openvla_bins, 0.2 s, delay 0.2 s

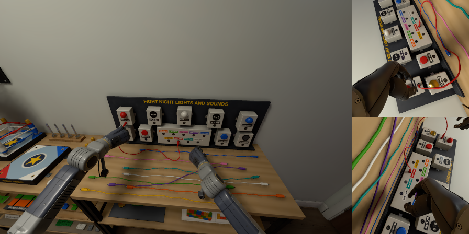R 139 202 686, 50 -10 86, -83 -33 44, 8, tips 15 31 124, 16 63 125, 6 44 74, -10 40 66, -21 39 60. L -287 91 656, -38 -16 91, -90 28 -32, 8, tips 15 -30 124, 15 -63 126, 6 -43 74, -10 -40 66, -21 -39 60. Base. Camera 627, 0 -84 -54

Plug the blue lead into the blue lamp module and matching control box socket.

165 127 131 128 147 148 20 128 128 128 128 128 128 128 128 128 128 128 128 128 128 128 136 137 138 127 115 109 23 128 128 128 128 128 128 128 128 128 128 128 128 128 128 128 128 128 128
